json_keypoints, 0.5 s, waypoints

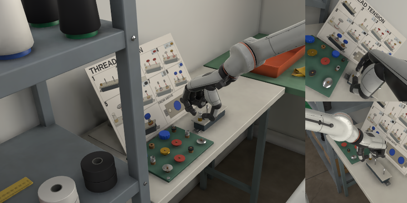R 540 29 47, 4 0 -100, 100 4 4, 10, tips 24 45 154, 25 89 156, 9 63 103, -14 59 91, -31 57 83. Base. Camera -41 831 656, 62 -62 -48, -72 -69 -5
{"arm": {"points": [534.5, 28.8, 167.0, 524.8, 28.4, 46.5, 554.8, 29.5, 47.8], "thumb": [24.1, 44.8, 154.4], "index": [24.9, 89.0, 156.5], "middle": [8.7, 63.3, 102.6], "ring": [-14.3, 59.0, 91.4], "little": [-30.7, 56.5, 83.2]}, "base": [0.0, 0.0, 0.000]}

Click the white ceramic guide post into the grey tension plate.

{"arm": {"points": [534.9, 28.2, 170.0, 526.1, 28.3, 49.6, 553.5, 29.3, 50.7], "thumb": [24.1, 47.1, 154.2], "index": [24.8, 86.1, 156.3], "middle": [8.7, 61.5, 105.6], "ring": [-14.2, 56.9, 94.2], "little": [-30.0, 55.7, 84.1]}, "base": [-0.4, 0.5, 0.000]}
